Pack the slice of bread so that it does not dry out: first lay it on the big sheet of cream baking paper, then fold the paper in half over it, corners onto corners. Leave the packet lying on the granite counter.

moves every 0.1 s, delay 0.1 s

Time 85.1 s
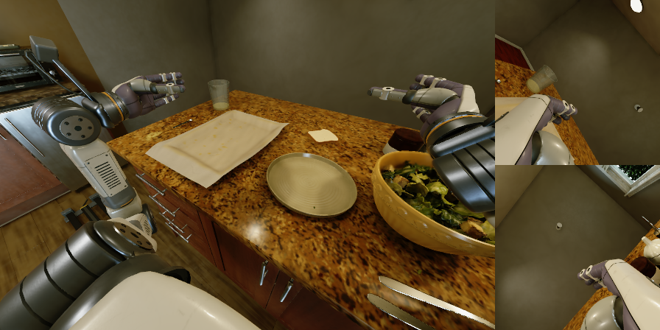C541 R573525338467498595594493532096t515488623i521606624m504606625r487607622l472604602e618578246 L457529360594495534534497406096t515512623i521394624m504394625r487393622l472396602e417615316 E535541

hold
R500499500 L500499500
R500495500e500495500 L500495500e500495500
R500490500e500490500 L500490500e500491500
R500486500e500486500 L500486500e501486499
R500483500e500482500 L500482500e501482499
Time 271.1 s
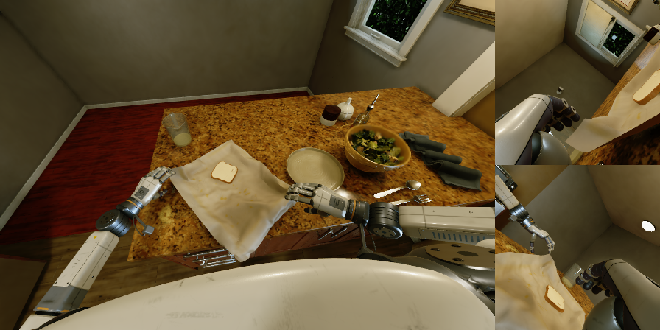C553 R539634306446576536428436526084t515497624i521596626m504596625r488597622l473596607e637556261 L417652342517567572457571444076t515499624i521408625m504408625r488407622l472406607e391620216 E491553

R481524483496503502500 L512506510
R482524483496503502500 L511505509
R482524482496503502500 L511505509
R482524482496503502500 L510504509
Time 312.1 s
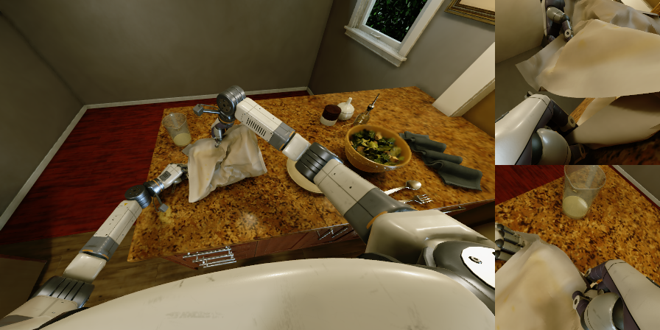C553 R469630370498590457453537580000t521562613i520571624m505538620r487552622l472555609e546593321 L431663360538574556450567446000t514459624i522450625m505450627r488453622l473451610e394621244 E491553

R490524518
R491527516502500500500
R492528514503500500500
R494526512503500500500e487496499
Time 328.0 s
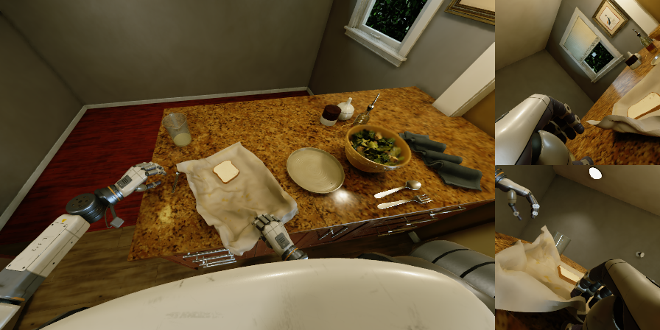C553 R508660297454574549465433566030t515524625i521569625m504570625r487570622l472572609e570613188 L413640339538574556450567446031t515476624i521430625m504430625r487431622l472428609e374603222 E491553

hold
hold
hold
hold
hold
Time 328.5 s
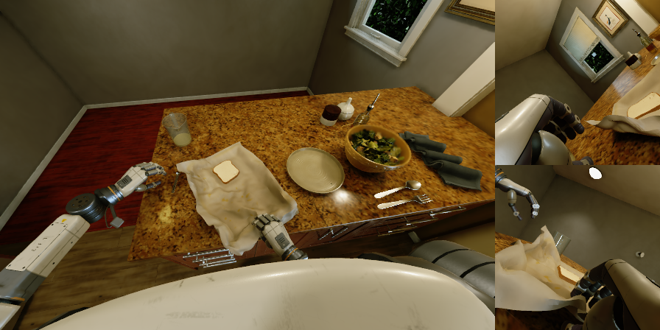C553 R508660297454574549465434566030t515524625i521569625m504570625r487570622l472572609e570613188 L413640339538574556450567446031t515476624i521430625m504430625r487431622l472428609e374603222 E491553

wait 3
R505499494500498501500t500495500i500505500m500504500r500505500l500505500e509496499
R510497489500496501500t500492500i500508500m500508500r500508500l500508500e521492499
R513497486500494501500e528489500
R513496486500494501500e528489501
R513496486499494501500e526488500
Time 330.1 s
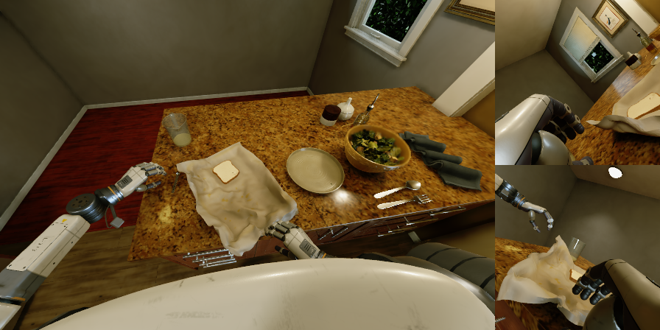C553 R521649283447579531452441565046t515516625i521577625m504578625r487578622l472579609e606595195 L413640339538574556450567445031t515476624i521430625m504430625r487431622l472428609e374603222 E491553

hold
hold
hold
hold
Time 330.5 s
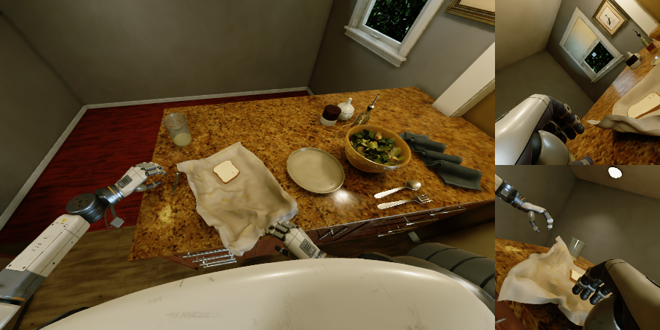C553 R521649283447579532452441565046t515516625i521577625m504578625r487578622l472579609e607595195 L413640339538574556450567446031t515476624i521430625m504430625r487431622l472428609e374603222 E491553

hold
Lt501499500i500499501
Lt518496501i501488501m500494502r500498500
Lt541474492i503464497m500472504r499485502l499495500
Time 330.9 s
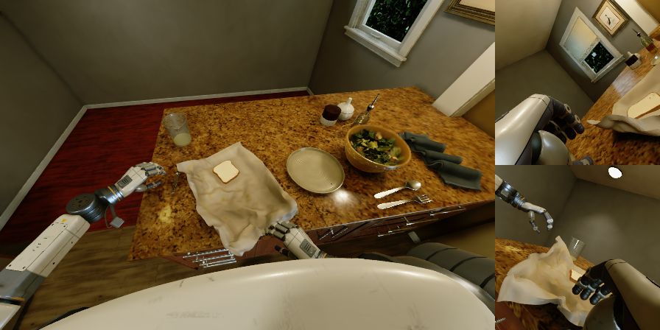C553 R521649283447579532452441565046t515516625i521577625m504578625r487578622l472579609e607595195 L413640339538574556450567446033t519475624i521427626m504429626r487430622l472428609e374603222 E491553

Lt550454476i505442483m500441495r498462499l495482497
Lt533440460i505446476m500429478r496438484l490464488
Lt503443456i503466478m500454480r496444475l491462482
Lt489462470i501484486m500476481l494470481
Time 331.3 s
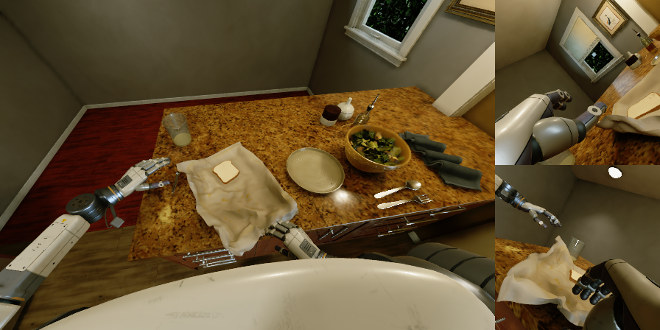C553 R521649283447579532452441565046t515516625i521577625m504578625r487578622l472579609e606595195 L413640339538574556450567446040t570415587i526364605m504356612r483369610l463394599e374603222 E491553

Lt489482486i501492492m500491491r499487489
Lt493494497m501494493r500495495l499494494
R500502500501501500500t500494500i500506500m500506500r500506500l500507500 L503501500500501501500t495498501i500498498l499497497
R500507500504503501500t500493500i500507500m500507500r500507500l501505500 L513502500498506505500t499500501m500499499r500498497
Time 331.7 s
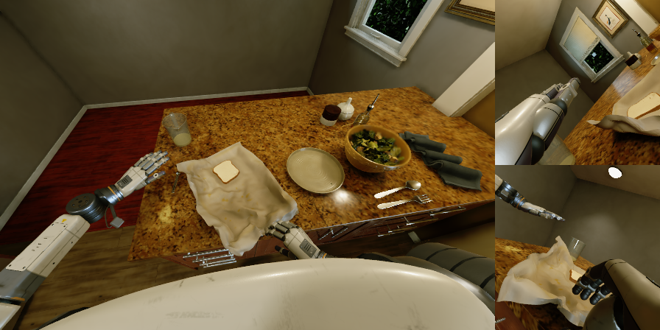C553 R521649283447578532452441565048t515515625i521578625m504579625r487579622l472581610e605595194 L413640339538574556449567446030t558396573i527357597m505347602r482357600l461378586e374603222 E491553

R499513500507505501500l500505500 L523503499497510509500r500497497
R498517500508506502500l500502500 L529504498496512511500r500497497e491488520
R498518500509507502500e442511477 L532505498496513511500
R499517501509507501500e453509486 L534505499496514512500t498499500r500498498
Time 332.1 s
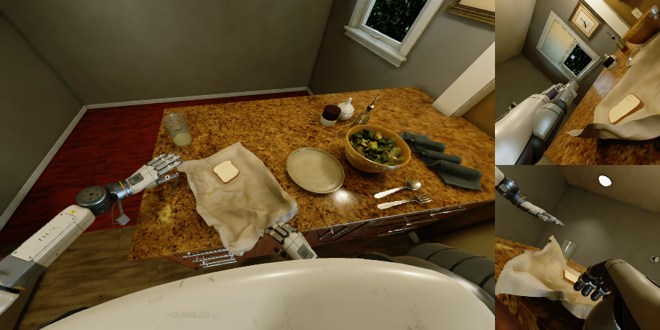C553 R521655284449573546459432561059t515510625i521584625m504584625r487585622l473587609e582600182 L425642338534582546432555453031t558397574i527356597m504346602r482355598l460377585e371598231 E491553

R499513501507505501500 L534505499496514512500
R500507501 L534505498495514512500
R500502500501501500500 L534505498495514512500
L534506499496513512500r500501501
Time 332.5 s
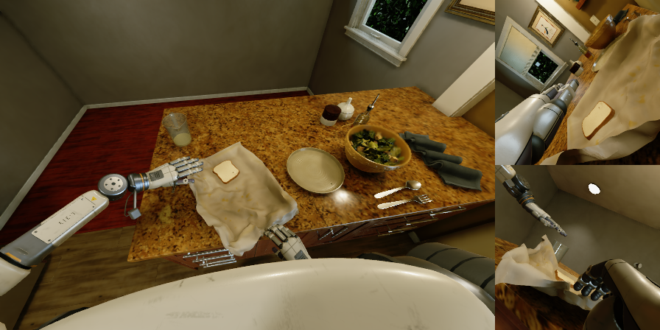C553 R520659284450569553463428559059t515510625i521584625m504584625r487585622l473587609e572602179 L439645337527590534414538466030t556396574i527356597m504346602r482353596l460377585e370595243 E491553

R500500500 L534509500497513512500t501500500
L533514503498513512500r500501501
L530518507499513511500
L525523511500511509500
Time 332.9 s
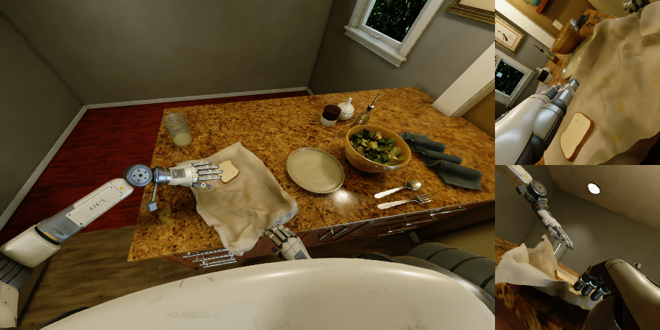C553 R520659284451569553463428559059t515510625i521584625m504584625r487585622l473587609e572602179 L453651338516595526404521482030t557396574i527356597m504346602r482355597l460377585e376599257 E491553

L520527514502509508500t499500500
L517529515503508507500
L515527515503506506500
L511524511502504504500
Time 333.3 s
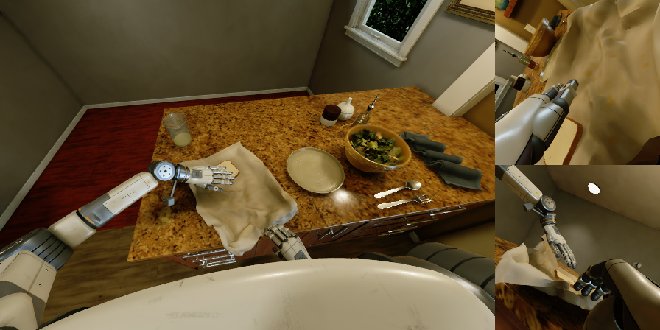C553 R520659284451569553463428559059t515510625i521584625m504584625r487585622l473587609e572602179 L460662344509596528401511494030t556396574i527356597m504346602r482355597l460377585e386604267 E491553

L506521507502503503500
L502518503
L501516501
L500515499500500500500
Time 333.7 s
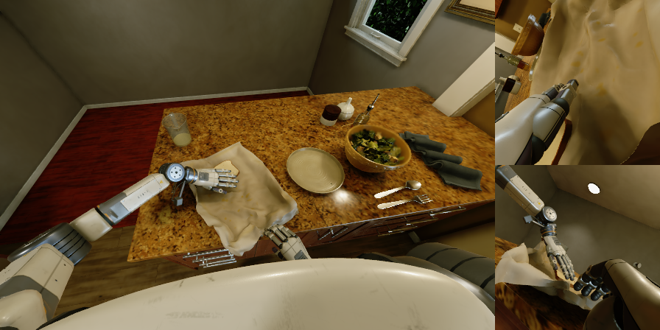C553 R520659284451569553463428559059t515510625i521584625m504584625r487585622l473587609e572602179 L462671346507595529400509497030t556396574i527356597m504346602r482355597l460377585e390607269 E491553

L500514500
L500509500
hold
hold
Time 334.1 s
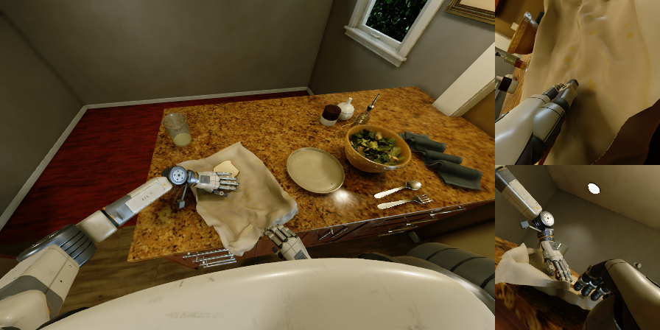C553 R520659284451569553463428559059t515510625i521584625m504584625r487585622l473587609e572602179 L462674346507595529400508497030t556396574i527356597m504346602r482355597l460377585e391609268 E491553

hold
R496501505e507505506 L500503500
R493501511e513510512 L500506500
R492502514e515512515 L500505500
R492502515e514512516
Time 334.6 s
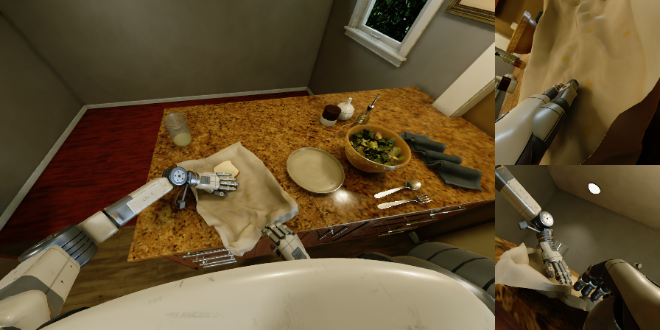C553 R518659288450569553463428559059t515510625i521584625m504584625r487585622l473587609e576605183 L462676346507595529400508497030t556396574i527356597m504346602r482355597l460377585e392609268 E491553

R491502514e513512516
R491501513e511512516 L500500500
R491501513
R493501512
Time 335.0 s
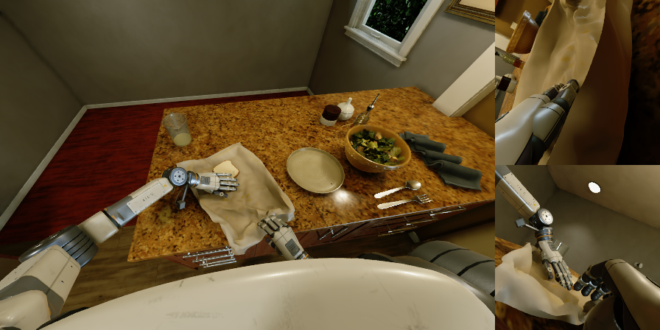C553 R514660294451569553463428559059t515510625i521584625m504584625r487585622l473587609e581610190 L462676346507595529400508497030t556396574i526356597m504346602r482355597l460377585e392609268 E491553

R496501507
hold
R500500500
hold
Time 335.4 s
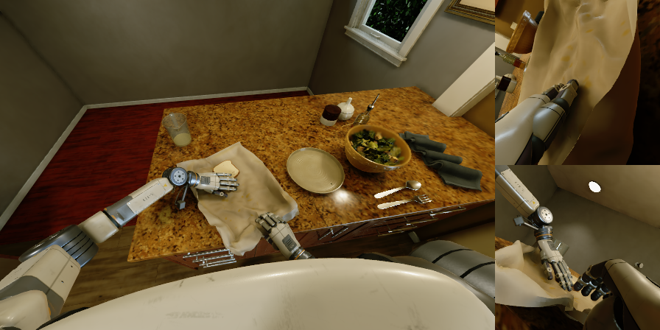C553 R513660296451569553463428559059t515510625i521584625m504584625r487585622l473587609e581612192 L462676346507595529400508497030t556396574i527356597m504346602r482355597l460377585e392609268 E491553

hold
hold
hold
hold
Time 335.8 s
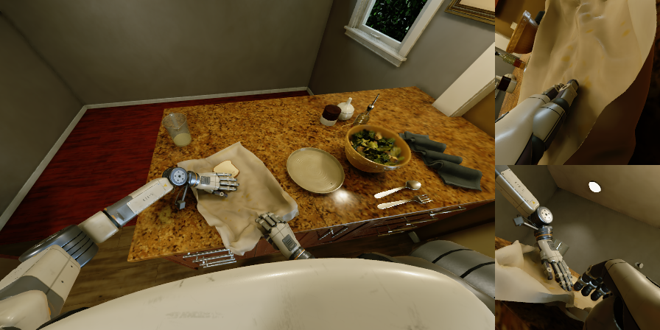C553 R513660296451569553463428559059t515510625i521584625m504584625r487585622l473587609e581612191 L462676346507595529400508497030t556396574i527356597m504346602r482355597l460377585e392609268 E491553

hold
hold
hold
hold
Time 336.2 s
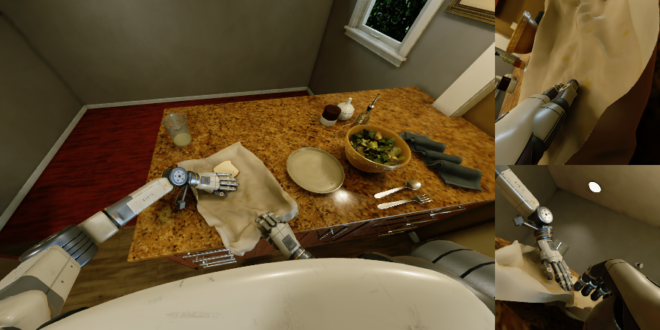C553 R513660296451569553463428559059t515510625i521584625m504584625r487585622l473587609e581612191 L462676346507595529400508497030t556396574i527356597m504346602r482355597l460377585e392609268 E491553

hold
hold
hold
hold
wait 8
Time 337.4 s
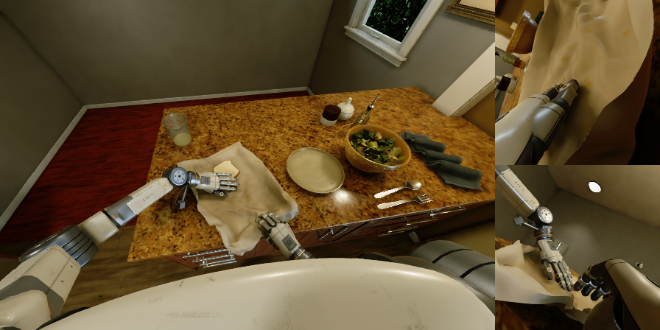C553 R513660296451569553463428559059t515510625i521584625m504584625r487585622l473587609e581612191 L462676346507595529400508497030t556396574i527356597m504346602r482355597l460377585e392609268 E491553

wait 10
Rt500505500i500495500m500495500r500495500l500496500 L500501500
hold
Rt500505500i500495500m500495500r500495500l500496500 L500502500
R500499500t500504500i500495500m500495500r500495500l500497500
Rt500504500i500495500m500495500r500495500l500496500 L500502500
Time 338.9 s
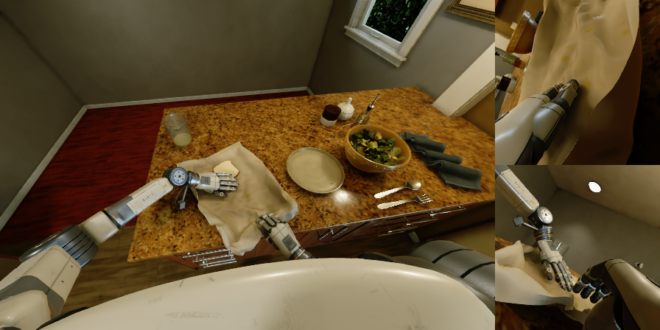C553 R513660296451569553463428559049t515515625i521579625m504579625r487579622l473582610e581612192 L462676346507595529400509497030t556396574i526356596m504346602r482355597l460377585e392609268 E491553

Rt500504500i500495500m500495500r500495500 L500502500i501501501
Rt500504500i500495500m500495500r500495500l500497500 Li501502501
Rt500504500i500495500m500495500r500495500l500496500 Li501502502
Rt500505500i500495500m500495500r500495500 Li501502502
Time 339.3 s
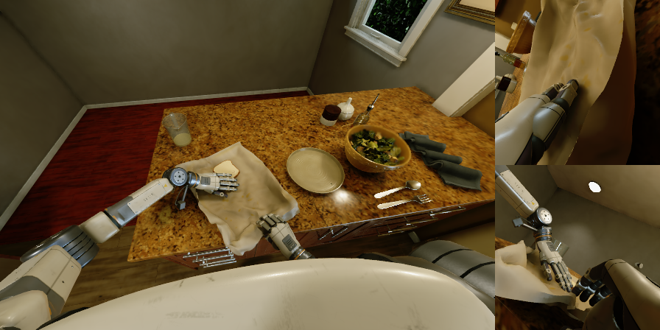C553 R513660296451569553463428559038t515519625i521572625m504573625r487573622l473578610e581612192 L462677346508595529400509497030t556396574i526356595m504346602r482355597l460377585e392610268 E491553

R500499500t500505500i500495500m500495500r500495500l500496500 Li501502503
Rt500505500i500495500m500495500r500495500l500496500
Rt500505500i500495500m500495500r500495500l500496500 Li502503503
Rt500505500i500495500m500495500r500494500l500496500
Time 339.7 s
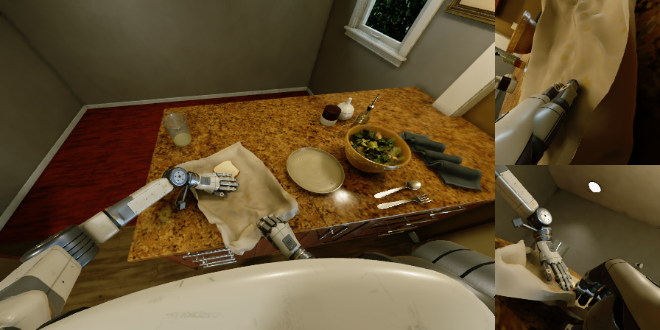C553 R513659296451569553463428559026t515525625i521566625m504566625r487566622l473573609e581612192 L462677346508595529400509497030t556396574i526356596m504346602r482355597l460377585e392610268 E491553

Rt500505500i500495500m500495500r500495500l500495500 Li502503503
Rt500505500i500495500m500495500r500494500l500495500
R499499500t500505500i500495500m500495500r500494500l500495500 Li501503504
Rt500506500i500495500m500495500r500494500l500495500
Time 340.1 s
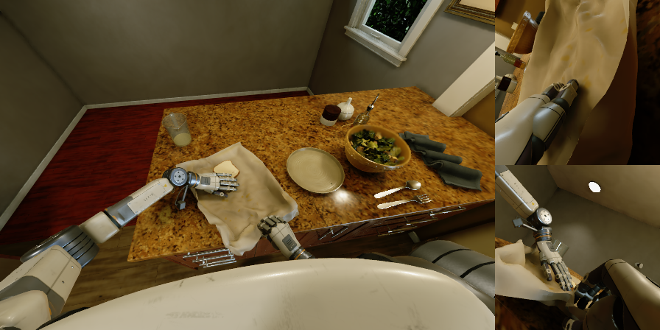C553 R513659296451569553463428559014t515531625i521560626m504560625r487560622l473567610e581612191 L462677346508595529400509497030t556396574i527356596m504346602r482355597l460377585e392610268 E491553

Rt500506500i500494500m500495500r500494500l500494500
Rt500506500i500494500m500495500r500494500l500494500
Rt500506500i500494500m500495500r500494500l500494500
Rt500507500i500493499m500495500r500494500l500494500
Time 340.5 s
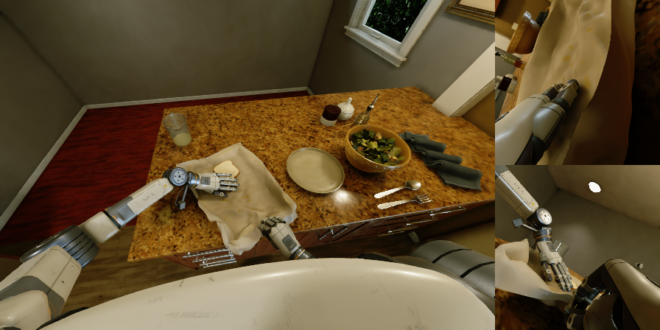C553 R513659296451569553463428559002t515537625i521554626m504554626r487552622l472560610e581612192 L462676346508595529400509497030t556396574i527356596m504346602r482355597l460377585e392610268 E491553

Rt500508499i500493498m500494500l500494500 Li502504504
Rt500509499m500495500l500493499
Rt500507497m500499499l500493499
Rt501515495i499491497m500497498
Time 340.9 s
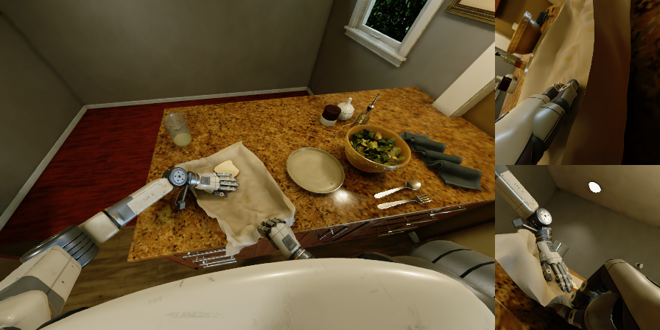C553 R513659296450569553463428559000t515539626i521552626m504549627r487547622l472553609e581612192 L462676346508595529400510497030t556396574i527356597m504346602r482355597l460377585e392610268 E491553

Rt502523492i498486494m500493496
Rt502524492i498485494
Rt502524492l501499500
Li501504504
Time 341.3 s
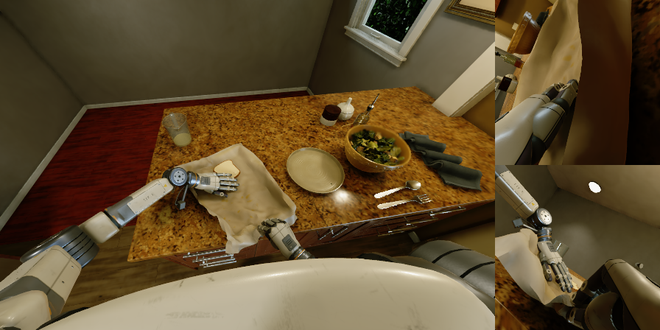C553 R513659296450569553463428559000t514541626i520554627m503549626r487547622l471550609e581612192 L462676346508595529401510497030t556396574i527357596m504346602r482355597l460377585e392610268 E491553

hold
hold
Li500503504
hold
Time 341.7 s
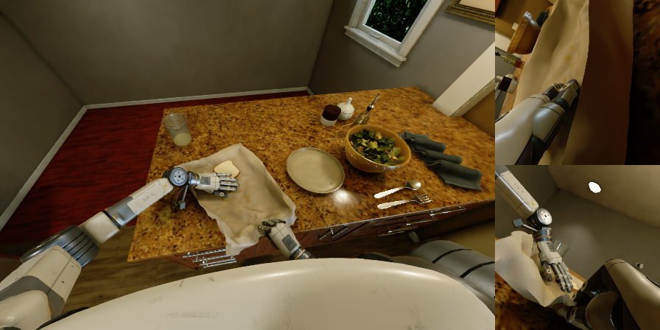C553 R513659296450569553463428559000t514542626i519554627m503549626r487547622l472549609e581612192 L462676346508595529401510497030t556396574i527357596m504346602r482355597l460377585e392610268 E491553

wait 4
Li501504504
hold
hold
hold
